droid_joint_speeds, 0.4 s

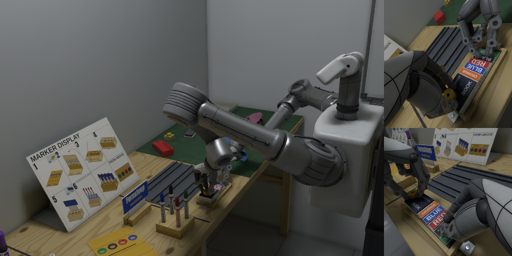R joints 64 65 -91 126 38 -16 90, 519 -51 35, -31 59 -75, 88 47 1, 0, tips 17 39 135, 17 63 136, 7 47 80, -11 43 72. L joints 112 47 -117 123 -131 41 -85, 516 69 54, 0 1 -100, -89 46 0, 18, tips 16 -33 134, 26 -65 135, 6 -68 135, -11 -47 60. Torso joints 632. Base. Camera -184 1319 916, 48 -79 -39, -86 -51 -3

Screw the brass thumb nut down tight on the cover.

[0.00, 0.00, 0.00, 0.00, 0.00, 0.00, 0.00, 0.98, 0.000, -0.003, -0.001, -0.001, -0.001, -0.003, 0.000, 0.000, 0.000, 0.000, 0.000, 0.000, 0.01, 0.01, -0.01, 0.00, -0.01, -0.06, -0.05, 0.84, 0.002, 0.045, 0.012, 0.002, -0.019, 0.006, 0.000, -0.017, 0.006, 0.000, 0.000, 0.000, 0.000, 0.000, 0.000, 0.000]
